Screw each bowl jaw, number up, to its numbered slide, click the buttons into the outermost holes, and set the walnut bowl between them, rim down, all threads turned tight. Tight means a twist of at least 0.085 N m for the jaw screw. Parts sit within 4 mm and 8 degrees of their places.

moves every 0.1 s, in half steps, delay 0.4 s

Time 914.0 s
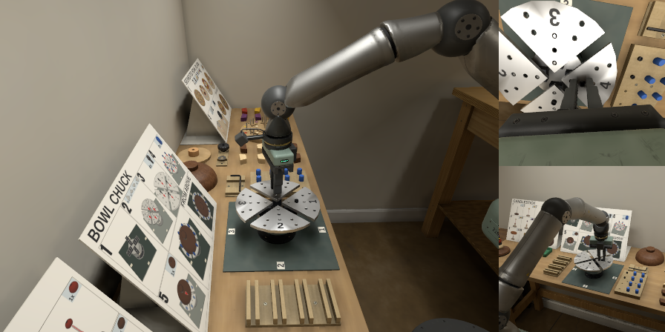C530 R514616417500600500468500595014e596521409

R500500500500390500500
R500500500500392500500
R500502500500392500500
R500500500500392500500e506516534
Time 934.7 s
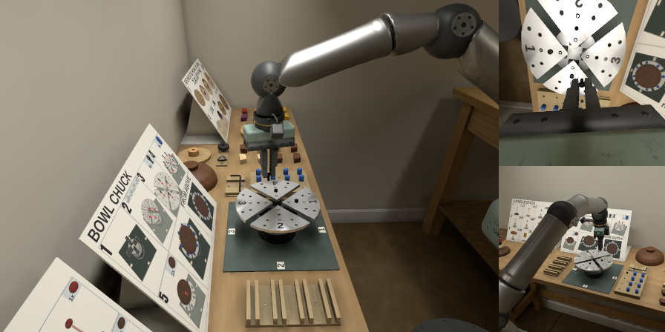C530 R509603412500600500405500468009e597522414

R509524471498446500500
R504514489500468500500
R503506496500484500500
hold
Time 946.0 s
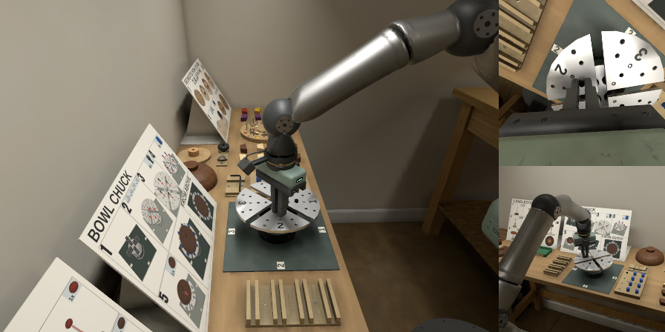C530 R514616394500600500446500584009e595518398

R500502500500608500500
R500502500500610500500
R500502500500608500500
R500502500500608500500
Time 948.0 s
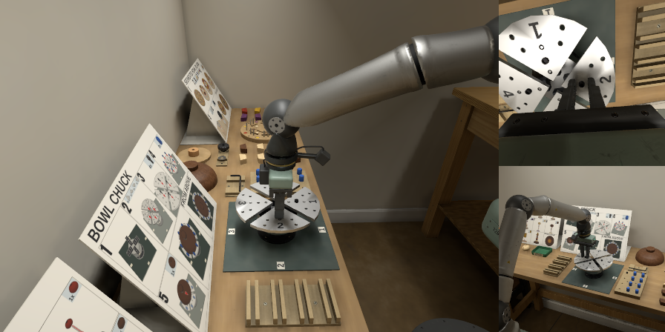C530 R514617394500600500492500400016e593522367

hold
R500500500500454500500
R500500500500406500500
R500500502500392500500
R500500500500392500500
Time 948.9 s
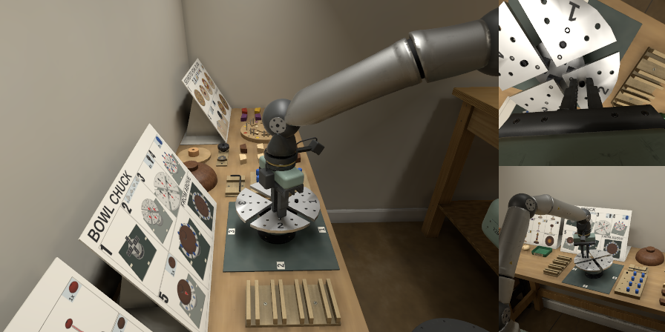C530 R514616394500600500554500416014e593520372

R500500500500392500500
R500500500500390500500
R500500500500390500500
R500500500500392498500
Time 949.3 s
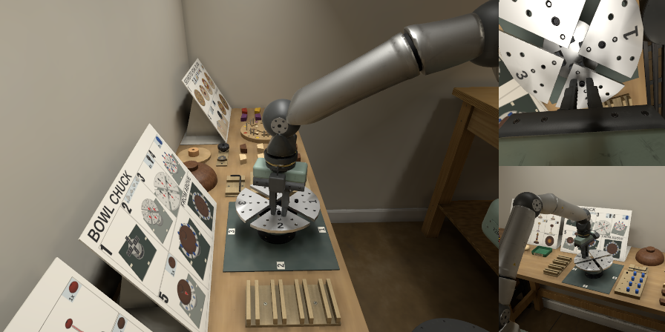C530 R514616394500600500599500484014e594519378

R500500500500392498500
R500500500500392500500
R502500500500392500500
R500500500500392500500
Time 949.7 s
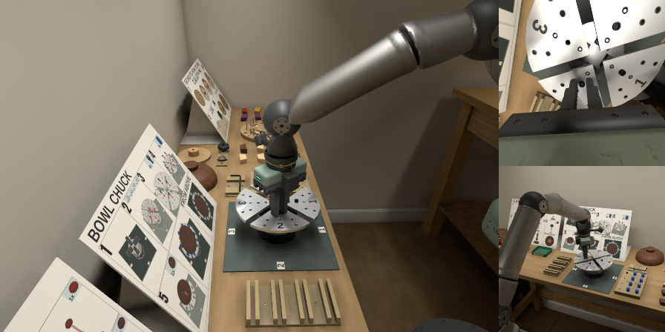C530 R514616394500600500578500563014e595517385

R500502500500392500500
R500500500500392500500
R500500500500390498500
R500500500500392498500
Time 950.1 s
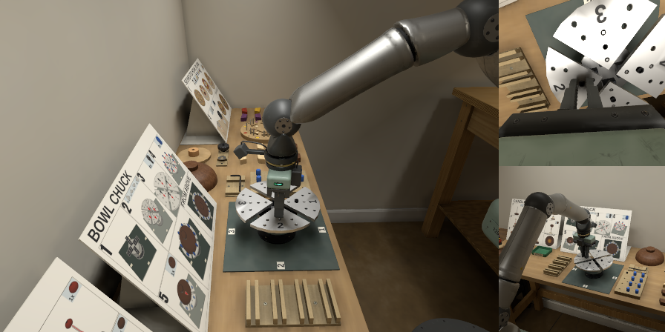C530 R514616394500600500506500600014e595517392

R500500500500392500500
R500500500498392500500
R500502500498392500500
R500502500500392500500e502512537
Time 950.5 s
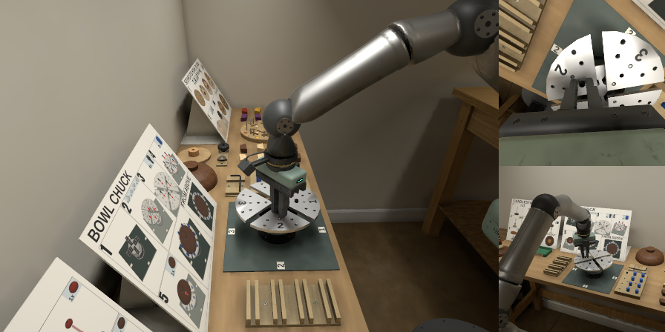C530 R514616394500600501429500571014e595518398

R500498500500390500500
R500500500500392500500
R500500500500392502500
R500500500500392500500
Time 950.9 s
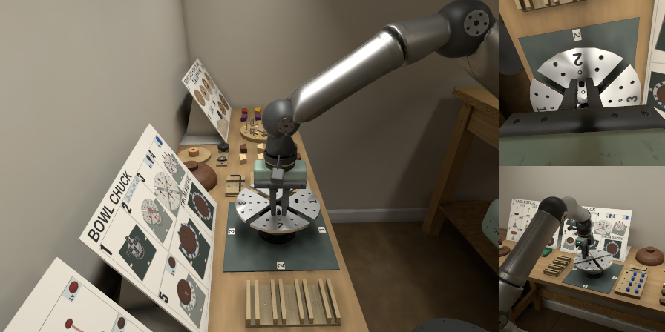C530 R514617394500600500400500495014e595520405

R500500500500392500500
R500500498500396500500
R500500500500420500500
R500502500500448500486
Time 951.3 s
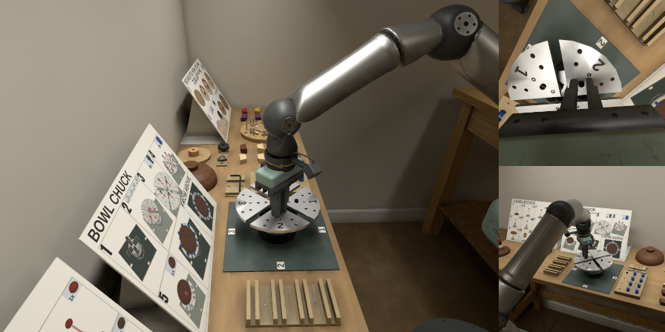C530 R514616394500600500437500422014e595523413

R500500500498472500500
hold
hold
R500500500500500500500
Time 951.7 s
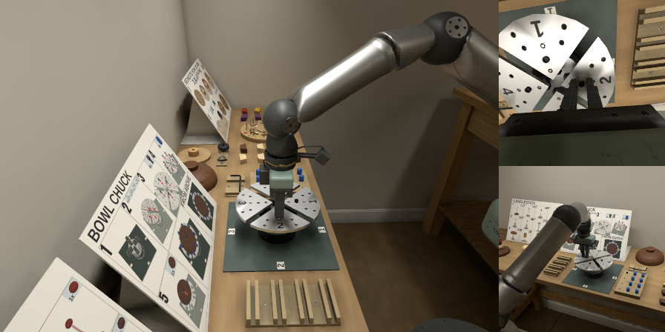C530 R514616394500600500500500400014e595526418

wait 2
R500500500500548500500
R500500500500594500500
R500500500500606500500
R500500500500608500500
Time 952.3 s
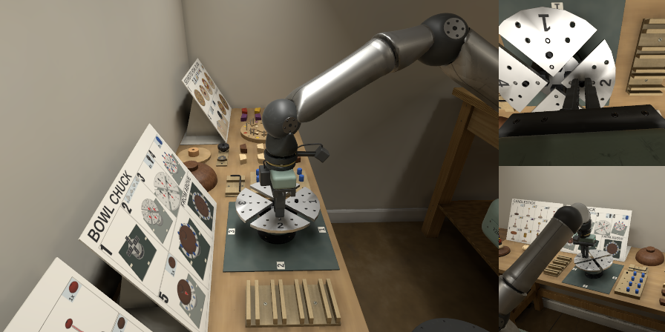C530 R514616394500600500509500400009e595527419

R500500500502608500500
R500500500502608498500
R500500500500608498500
R500500500500608500500e500492476
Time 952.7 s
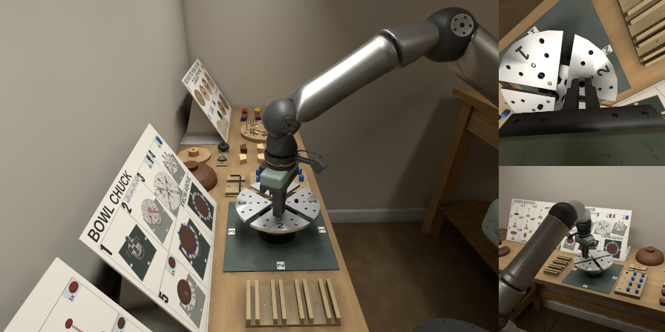C530 R514616394500600499445499416009e595524415

R500500500500608500500
R500500500500610500500
R500500500500610500500
R500500500500608500500
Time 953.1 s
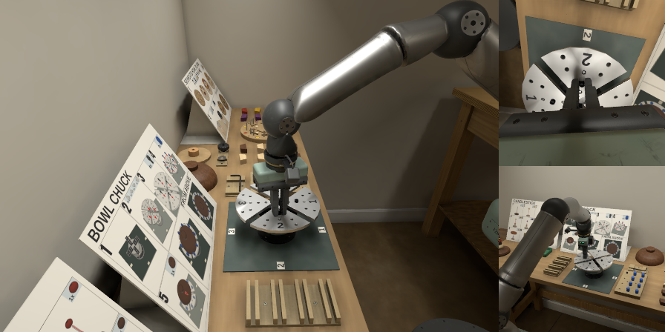C530 R514616394500600500401500485009e595521408

R500500500500608500500
R500500500500608498500
R500500500500608498500
R500500500502608500500
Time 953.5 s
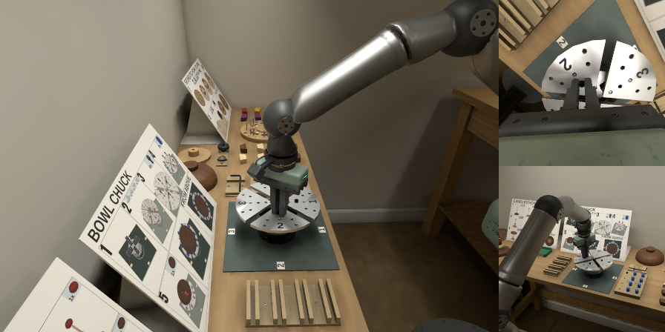C530 R514616394500600500423500563009e595519402

R500500500502608500500
R500500500500610500500
R500500500500610500500
R500500500500608500500
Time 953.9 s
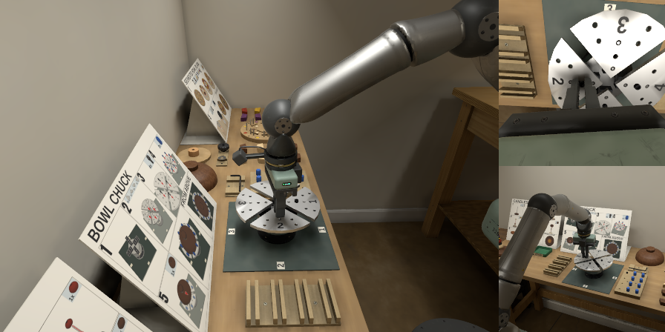C530 R514617394500600500495500600009e595518395

R500500500500608500500
R500500500500608500500
R500500500500608500500
R500500500500608500500
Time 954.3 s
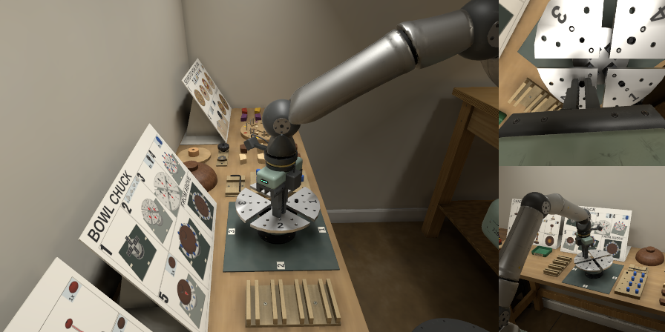C530 R514617394500600500571500570009e595518387

R500500500500608500500
R500500500500608498500
R500500500500608498500
R500500500502608500500
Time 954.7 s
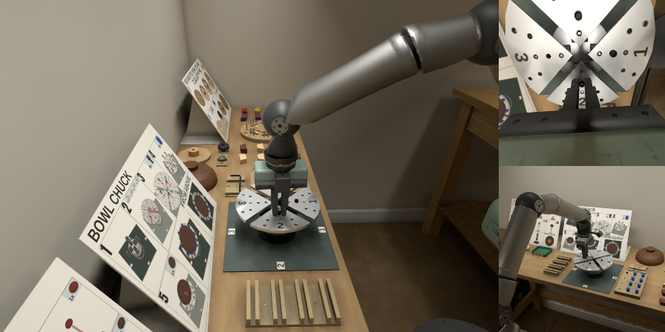C530 R514617394500600499600500494009e594518381

R500500500502608500500
R500500500500604500500
R500500500500582500500
R500500500500554500510
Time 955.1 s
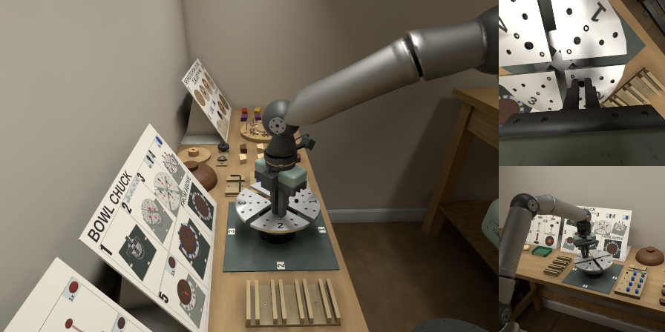C530 R514617394500600499563499422009e593520374

R500500500500526500505
R500500500502508500500
hold
R500502500500500500500
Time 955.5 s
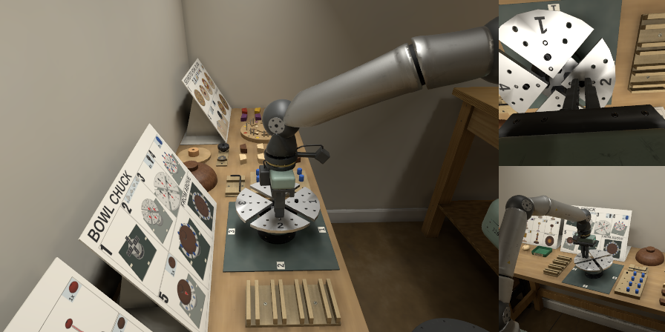C530 R514617394500600499499499400009e593522368

hold
R500500500
hold
hold
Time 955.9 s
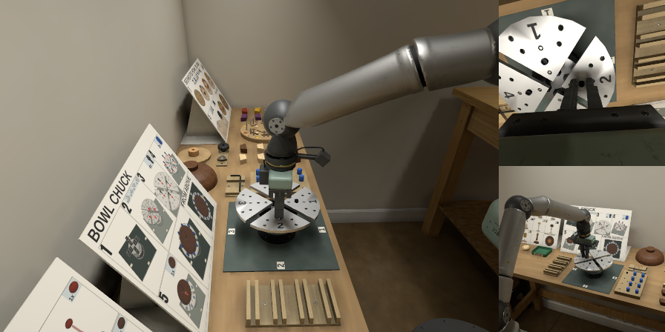C530 R514617394500600500491500400014e593523366

R500500500500454500500
R500500500500406500500
R500498502500392500500
R500500500500392500500
R500500500500392500500
R500500500500392500500
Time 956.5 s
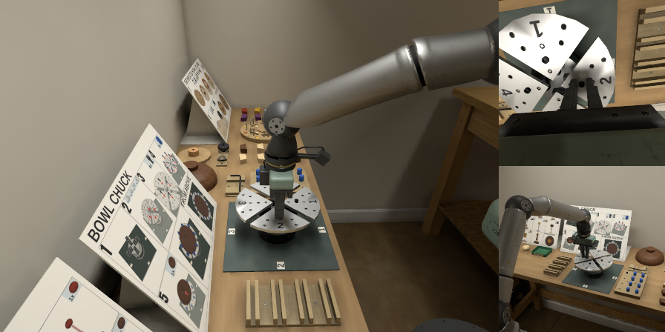C530 R514617394500600500505500400014e593522368

R500500500500392500500e504490539
R500500500500392500500
R500500500500392500500
R500500500500392500500
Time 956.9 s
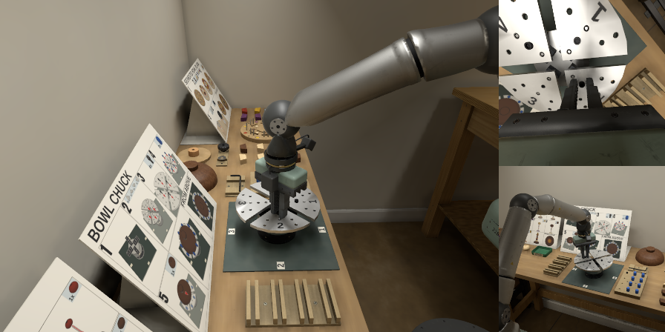C530 R514617394500600500578500437014e594520374

R500500500500392500500
R500500500500392500500
R500500500500392498500
R500500500500392498500
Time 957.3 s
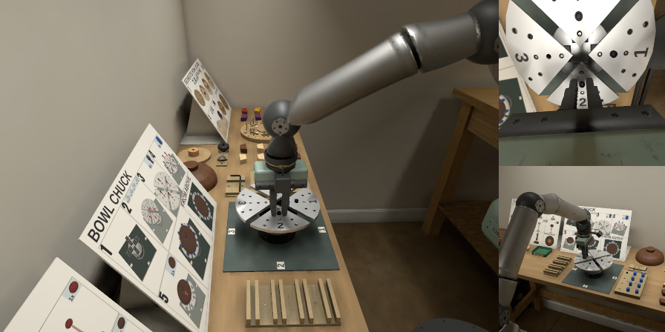C530 R514617394500600500599500515014e594518382

R500500500500390500500
R502500500500390500500
R502500500500392500500
R500500500500392500500
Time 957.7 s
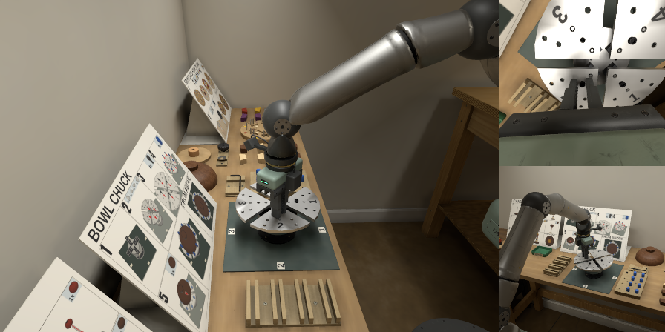C530 R514617394500600500555500584014e595518389

R500500500500392500500
R500500500500392500500
R500500500500392500500
R500500500500392500500
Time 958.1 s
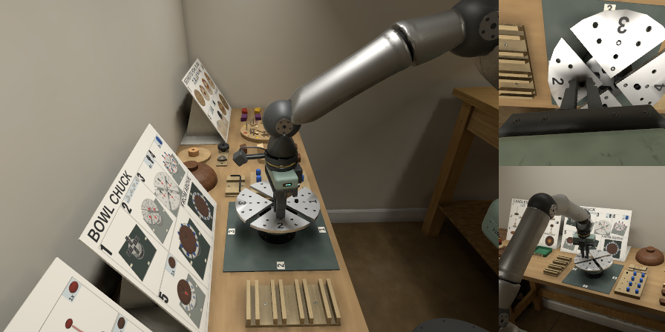C530 R514617394500600500474500597014e595518395

R500500500500392500500
R500500500500392500500
R498500500500392500500
R498500500500392500500
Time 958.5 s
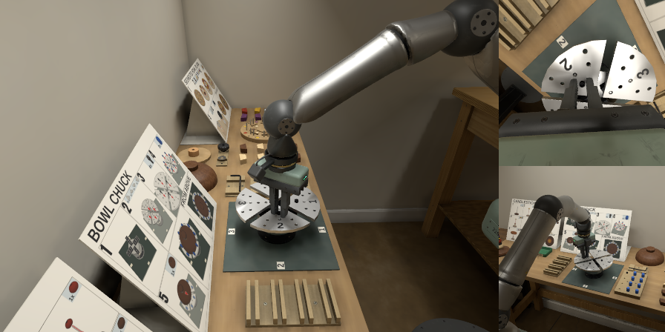C530 R514617394500600500411500546014e595519402

R500502500500390500500
R502500500500390500500
R500500500500392500500
R500500500500398500500
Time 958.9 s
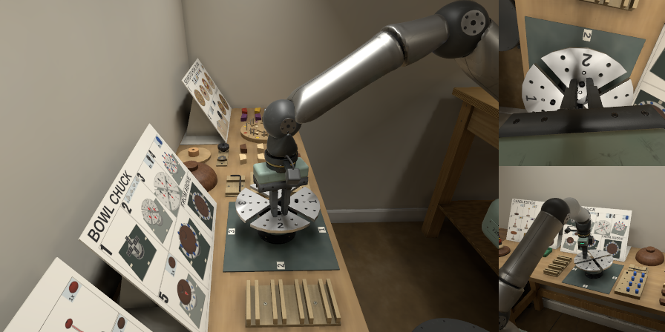C530 R514617394500600500406500465014e595521409

R500500500500420500500e499518528
R500502500500446500486
R500500500500474500500
R500500500498492500500
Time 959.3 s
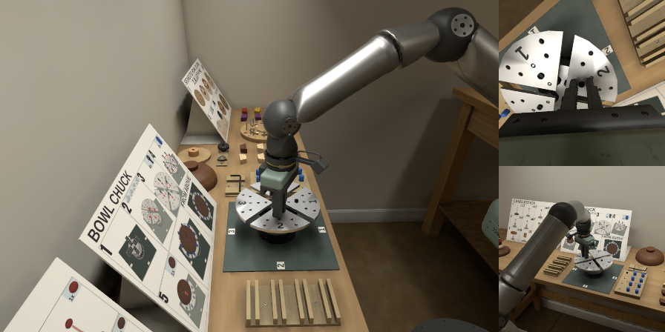C530 R514617394500600500464500407014e595525415

hold
R500500500500500500500
hold
hold
